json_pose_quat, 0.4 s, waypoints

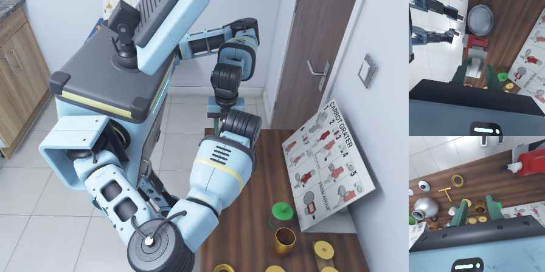R 379 -201 1131, -1 -3 -100, -14 99 -3, 42. L 323 25 1112, 1 -1 -100, 99 14 1, 40. Base. Camera 385 -692 1798, -13 70 -70, 98 18 0
{"right": {"position": [0.379, -0.201, 1.131], "rotation": [0.006, 0.068, -0.998, 0.015], "gripper": 0.042}, "left": {"position": [0.323, 0.025, 1.112], "rotation": [0.007, 0.657, 0.754, 0.000], "gripper": 0.040}, "base": [0.000, 0.000, 0.000]}

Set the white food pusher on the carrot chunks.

{"right": {"rotation": [0.005, 0.068, -0.998, 0.015]}, "left": {"position": [0.316, 0.029, 1.161], "rotation": [0.008, 0.657, 0.754, 0.000]}}
